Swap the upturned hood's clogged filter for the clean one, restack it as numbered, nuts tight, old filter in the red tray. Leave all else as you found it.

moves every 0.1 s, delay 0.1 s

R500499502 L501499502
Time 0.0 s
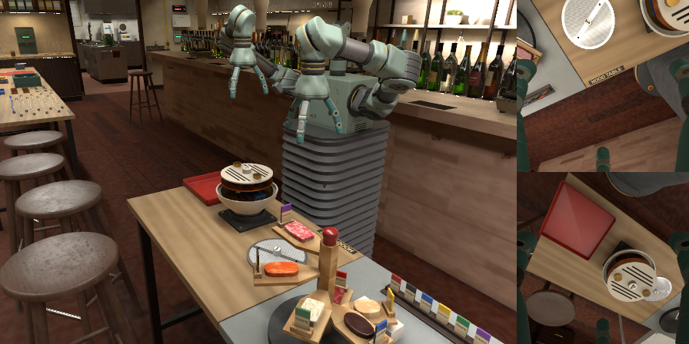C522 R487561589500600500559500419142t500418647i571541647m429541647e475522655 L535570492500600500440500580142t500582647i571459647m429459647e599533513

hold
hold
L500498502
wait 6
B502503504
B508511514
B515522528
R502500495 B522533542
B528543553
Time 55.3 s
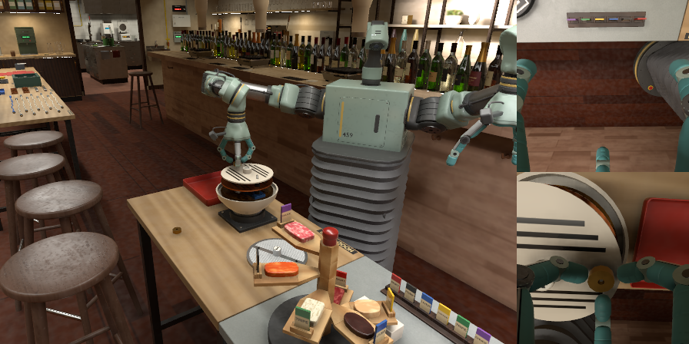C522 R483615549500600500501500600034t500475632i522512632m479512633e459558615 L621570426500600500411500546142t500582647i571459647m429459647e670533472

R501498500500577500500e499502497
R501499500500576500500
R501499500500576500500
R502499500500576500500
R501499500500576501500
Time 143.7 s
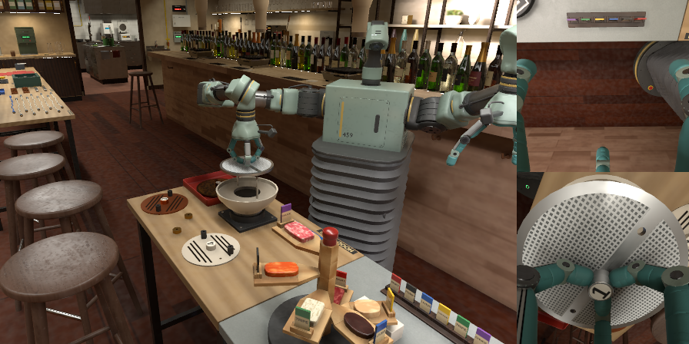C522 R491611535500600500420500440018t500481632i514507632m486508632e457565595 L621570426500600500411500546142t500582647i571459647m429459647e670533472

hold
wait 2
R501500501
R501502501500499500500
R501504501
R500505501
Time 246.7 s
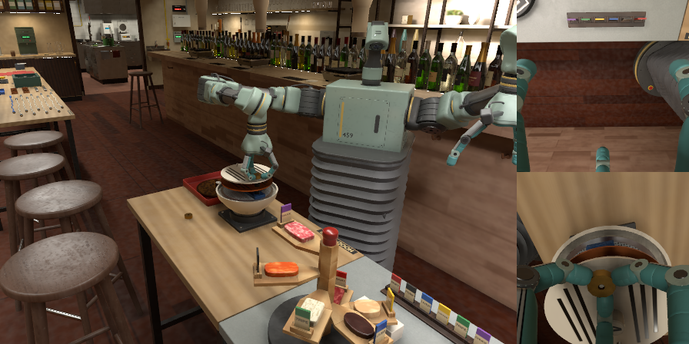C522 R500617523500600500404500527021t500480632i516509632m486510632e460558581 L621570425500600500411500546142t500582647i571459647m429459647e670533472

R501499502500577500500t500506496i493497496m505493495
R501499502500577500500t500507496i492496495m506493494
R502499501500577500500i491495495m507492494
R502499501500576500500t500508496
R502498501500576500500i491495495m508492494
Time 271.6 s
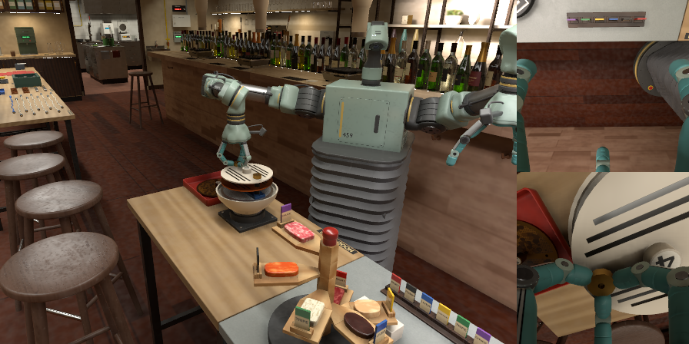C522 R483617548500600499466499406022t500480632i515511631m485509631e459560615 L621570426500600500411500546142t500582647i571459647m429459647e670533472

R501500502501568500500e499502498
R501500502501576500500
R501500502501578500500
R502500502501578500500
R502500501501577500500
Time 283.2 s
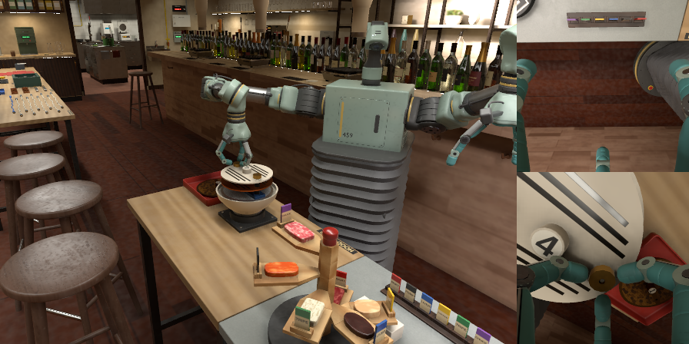C522 R483615549500600500423500564034t500475633i521512633m479512632e459563614 L621570426500600500411500546142t500582647i571459647m429459647e670533472

R500503500500423500500m504498500
R501505500500427500500t500505500i495497500m504498500
R501505500500448500500t500501500i499499500m502499500
Rt500501498i497498498m502499498
R500500501t500504497i493496495m506497496
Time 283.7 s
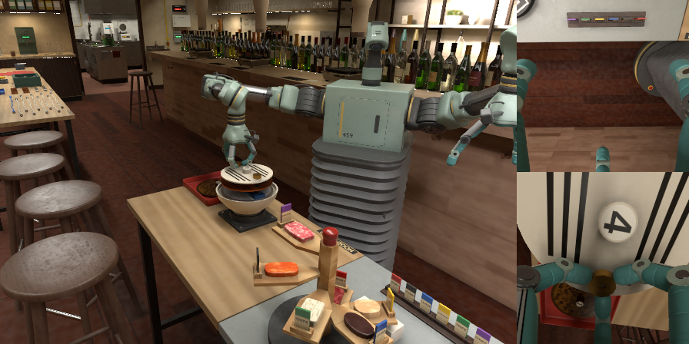C522 R483617548500600500404500471025t500479633i518510633m482510632e459561614 L621570426500600500411500546142t500582647i571459647m429459647e670533472

Rt500505497m507496496
hold
R500498501500504500500t500505497i493496496m507496496
R500498501500525500500t500506496i492496495m508496495
R500498502500549500500t500505497i493496496m507496496
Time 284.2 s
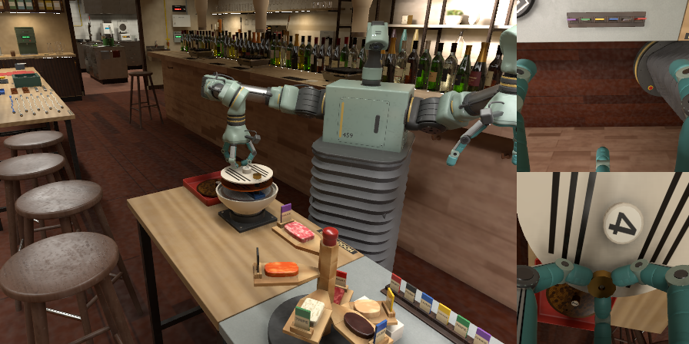C522 R483618548500600500404500471022t500480632i516509631m484509631e459561614 L621570426500600500411500546142t500582647i571459647m429459647e670533472

R500498502500567500500i494498497m505496497
R501498502500574500500t500504498
R501498502500576500500t500505497i492498495m506496496e499503500
R501498502500576500500t500506497i491497495m507495495
R502498502500576500500t500507496i490496494
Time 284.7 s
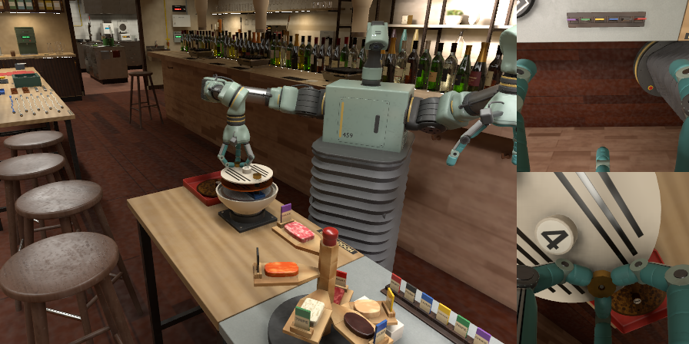C522 R483618549500600500422500563022t500480632i516508631m484509631e459563614 L621570426500600500411500546142t500582647i571459647m429459647e670533472

R502498502500576500500t500506496m508494494
R501499500501577500500i489498493m505495495
R502499501501577500500t500506496i490498494m505496496e499502496
R502499501501577500500m507495495
R503498501501577501500
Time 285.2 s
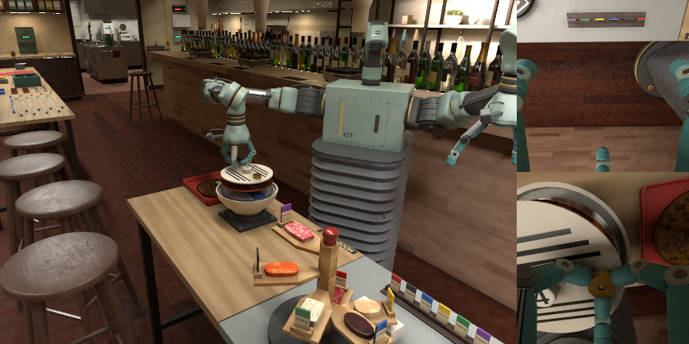C522 R483618549500600500523500597022t500480632i516508631m484509631e458565615 L621570425500600500411500546142t500582647i571459647m429459647e670533472

R502498500501577500500
R502498500500576500500
R502498500500576500500
R502498500500576500500t500504498i494499497m504496498e500502495
R501498499501577500500
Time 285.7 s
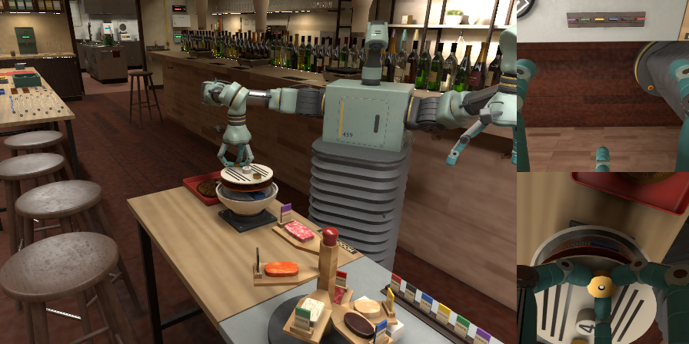C522 R483618549500600500598500522022t500480631i517508631m484510631e458567614 L621570426500600500411500546142t500582647i571459647m429459647e670533472

R501499499501577500500i493500496m503494497
R500500499501577500500t500506496i493498496m502490495
R500499500501577500500t500507496i492497496m504489495
R500499501501577500500i491497495m504490495
R501499501500573500500i489499495m505494496e500503496
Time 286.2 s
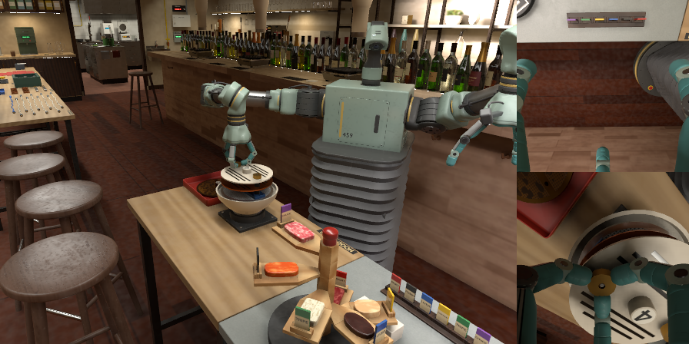C522 R483617548500600500562500421022t500480632i517507631m484508631e458569613 L621570426500600500411500546142t500582647i571459647m429459647e670533472

R500499500500552500500m506493495
R500499501500528500500t500507496m505490495
hold
Rm503488494
hold
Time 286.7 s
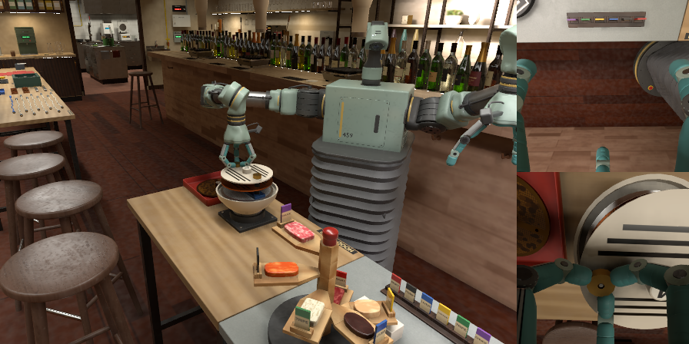C522 R483617548500600500510500401022t500479632i516508631m486512631e458570613 L621570426500600500411500546142t500582647i571459647m429459647e670533472

Rt500506497i493499497m504493496
Rt500502499i498500499m501497499
R501498501t500499500i501500500m499500500
R501497501t500497500i502501500m498501500
R501494501t500499500i500500499m499500500
R501485501t500499500i501501500m499500500
R500474501500499500500t500497500i503502500m497502500
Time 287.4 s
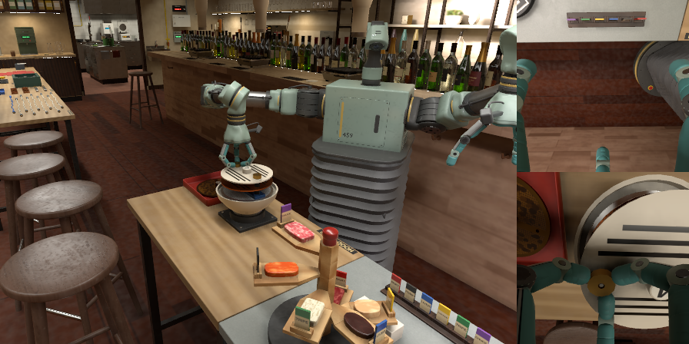C522 R483617548500600500510500400026t500477632i518509631m484513631e458569613 L621570426500600500411500546142t500582647i571459647m429459647e670533472

R496461501500492500500t500490502i512507504m488505503
R492452502500482500500t500487508i518512514m480508514
R486446503500469500500t500476514i523515515m479509513
R481444505500459501500t500474512i525515511m474513511
R478446505500451501500t500470506i524514503m475513504
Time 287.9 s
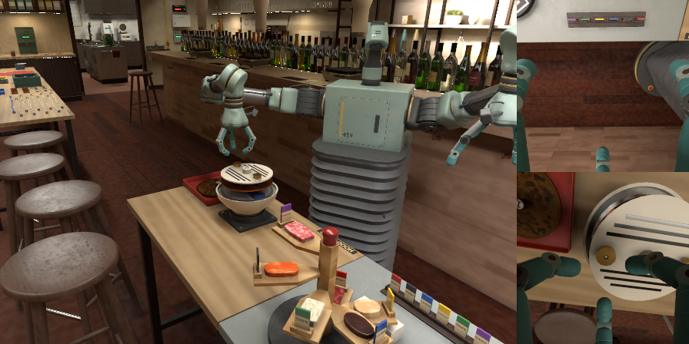C522 R481601549500600500527500404061t500463640i534519643m467521642e458563612 L621570426500600500411500546142t500582647i571459647m429459647e670533472

R479451505500446501500t500472501i524514500m473515501
R482461505500448500500t500474500i522513500m477513500
R486471504500454500500t500483499
R491482503500469500500
R495491502500483501500
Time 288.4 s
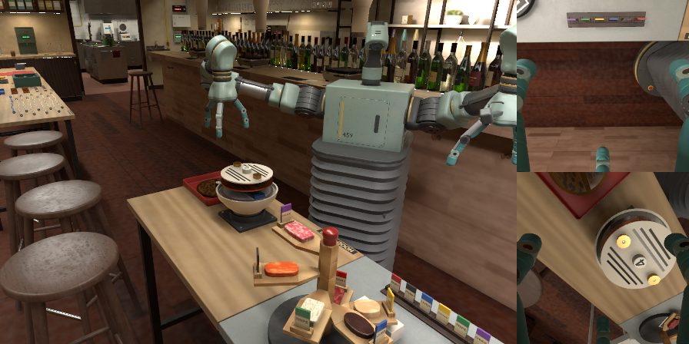C522 R472582550501600500584499445142t500420647i569540647m431540647e460553613 L621570426500600500411500546142t500582647i571459647m429459647e670533472

R499496501
hold
hold
hold
R501499501
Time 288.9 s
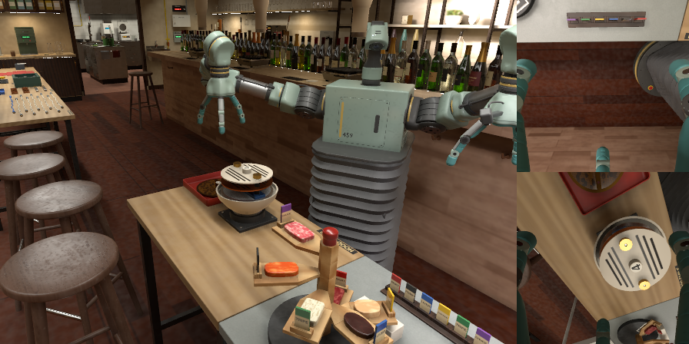C522 R471580550500600500591500458142t500418646i571541647m429541647e461551613 L621570426500600500411500546142t500582647i571459647m429459647e670533472

hold
hold
hold
hold
hold
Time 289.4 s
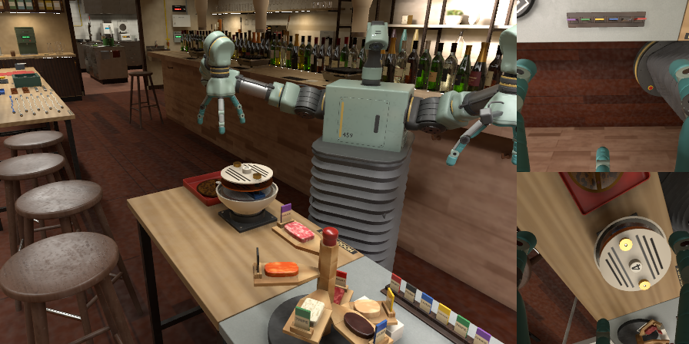C522 R471580550500600500591500458142t500418646i571541647m429541647e461551613 L621570426500600500411500546142t500582647i571459647m429459647e670533472

hold
hold
hold
hold
hold
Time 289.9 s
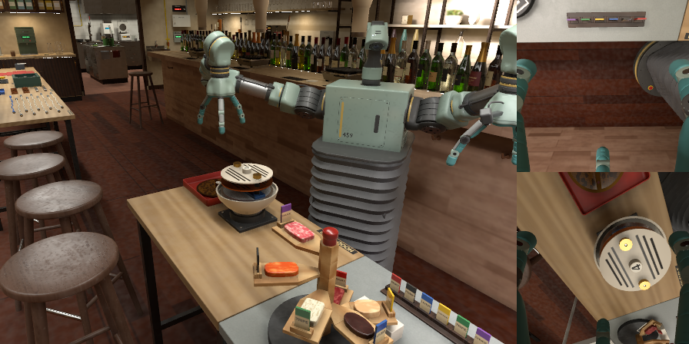C522 R471580550500600500591500458142t500418646i571541647m429541647e461551613 L621570426500600500411500546142t500582647i571459647m429459647e670533472

done
